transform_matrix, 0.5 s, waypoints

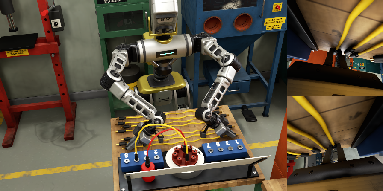R 483 -281 16, -5 -71 -71, 100 -7 0, 14. L 523 221 16, 5 71 -71, -100 7 0, 14. Base. Camera 1681 -372 1168, -80 12 -58, 19 98 -6
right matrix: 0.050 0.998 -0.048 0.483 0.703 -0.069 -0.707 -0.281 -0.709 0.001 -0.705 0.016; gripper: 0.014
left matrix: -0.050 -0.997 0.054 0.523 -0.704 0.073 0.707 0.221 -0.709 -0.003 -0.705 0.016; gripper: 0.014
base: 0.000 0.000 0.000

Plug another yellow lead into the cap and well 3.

right matrix: 0.303 0.953 -0.024 0.486 0.748 -0.254 -0.613 -0.278 -0.590 0.168 -0.790 0.043; gripper: 0.000
left matrix: 0.098 -0.993 0.059 0.523 -0.813 -0.046 0.580 0.221 -0.574 -0.105 -0.812 0.042; gripper: 0.000
